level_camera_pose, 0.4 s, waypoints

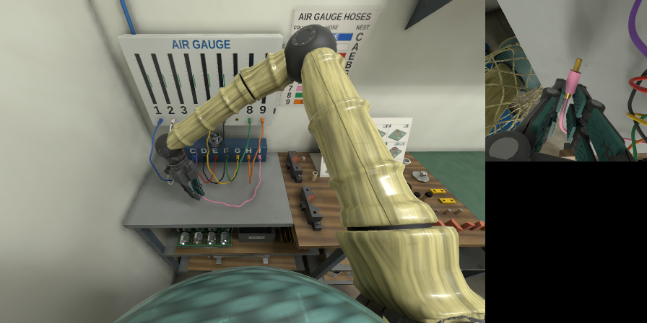R -190 595 423, 26 95 -16, 54 -1 84, 13. Base. Camera 1564, 0 70 72, 100 0 0
R453649356526595484554499584013 B500500500

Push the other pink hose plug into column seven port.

R477628355509599486583500555000
